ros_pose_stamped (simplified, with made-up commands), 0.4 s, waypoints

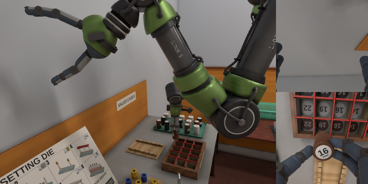R 431 -117 137, 0 -1 -100, -13 99 -1, 27, tips 0 -22 145, 12 22 146, -12 23 146. L 559 469 600, 88 46 -13, -11 -6 -99, 126, tips 0 75 145, 12 -74 147, -12 -74 147. Base. Camera 201 748 604, 44 -86 -28, -90 -44 -6
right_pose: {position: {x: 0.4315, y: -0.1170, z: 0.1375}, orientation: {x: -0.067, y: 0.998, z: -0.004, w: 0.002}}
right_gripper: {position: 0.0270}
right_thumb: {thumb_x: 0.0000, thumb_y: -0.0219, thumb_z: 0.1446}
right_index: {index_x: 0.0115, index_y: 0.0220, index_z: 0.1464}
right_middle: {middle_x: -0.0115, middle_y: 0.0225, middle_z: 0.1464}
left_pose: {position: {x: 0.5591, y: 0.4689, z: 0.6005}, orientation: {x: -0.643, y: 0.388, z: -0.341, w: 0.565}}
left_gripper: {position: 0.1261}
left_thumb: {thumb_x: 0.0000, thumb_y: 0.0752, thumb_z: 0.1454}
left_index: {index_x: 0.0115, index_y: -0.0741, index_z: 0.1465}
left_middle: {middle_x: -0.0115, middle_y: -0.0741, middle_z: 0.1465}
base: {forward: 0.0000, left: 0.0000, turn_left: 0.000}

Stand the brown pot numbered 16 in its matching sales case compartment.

right_pose: {position: {x: 0.4161, y: -0.0706, z: 0.1195}, orientation: {x: -0.112, y: 0.994, z: 0.000, w: -0.002}}
right_gripper: {position: 0.0122}
right_thumb: {thumb_x: 0.0000, thumb_y: -0.0070, thumb_z: 0.1398}
right_index: {index_x: 0.0115, index_y: 0.0092, index_z: 0.1425}
right_middle: {middle_x: -0.0115, middle_y: 0.0097, middle_z: 0.1416}
left_pose: {position: {x: 0.5591, y: 0.4691, z: 0.6004}, orientation: {x: -0.643, y: 0.389, z: -0.341, w: 0.565}}
base: {forward: 0.0002, left: 0.0002, turn_left: 0.000}
